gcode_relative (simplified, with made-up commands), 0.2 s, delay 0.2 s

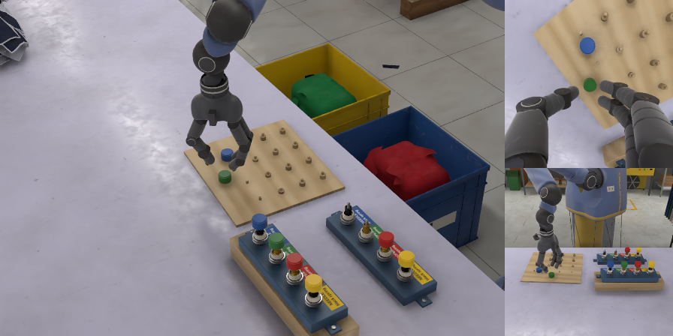R 517 -835 973, 0 2 -100, -22 98 2, 34, tips 0 -29 176, 15 28 178, -15 28 178. Base. Camera 1848 -161 2124, -71 -32 -62, -38 92 -4

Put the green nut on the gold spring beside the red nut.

G91 G1 X0.0 Y0.0 Z0.0 A0.0 B0.0 C0.0 S34.1
